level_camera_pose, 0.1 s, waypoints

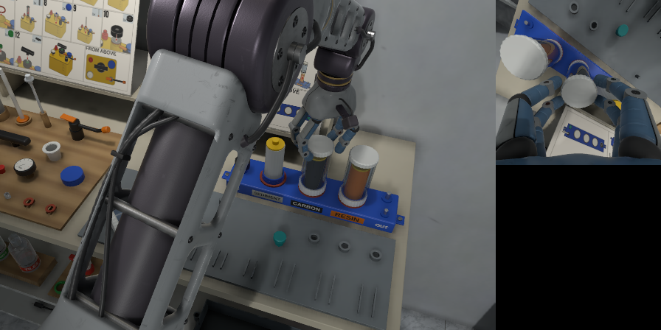R 155 585 626, -1 100 1, -95 0 -32, 47, tips 18 -32 146, 18 31 146, -18 32 147, -18 -32 147. Camera 748, 1 72 70, 100 -2 0
R539646406499600501405500468047t500500500i500500500m500500500r500500500

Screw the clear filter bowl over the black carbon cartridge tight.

R539646407500600501400500490039t500503500i500495500m500499500r500505500
